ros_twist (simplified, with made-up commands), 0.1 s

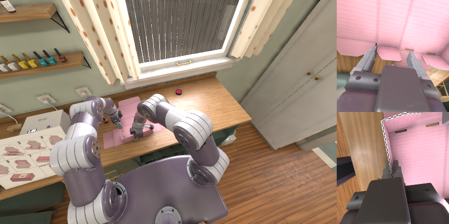R 406 94 24, -3 34 -94, 100 7 0, 7. L 551 187 46, 2 0 -100, -100 -7 -2, 79. Base. Camera 10 -22 813, 55 -18 -81, -31 -95 0

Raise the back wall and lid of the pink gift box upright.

right_twist: {linear: {x: 0.000, y: 0.000, z: 0.000}, angular: {x: 0.00, y: 0.00, z: 0.00}}
right_gripper: {position: 0.005}
left_twist: {linear: {x: -0.027, y: -0.009, z: 0.045}, angular: {x: 0.00, y: 0.00, z: 0.00}}
left_gripper: {position: 0.078}
cmd_vel: {linear: {x: 0.000, y: 0.000}, angular: {z: 0.00}}
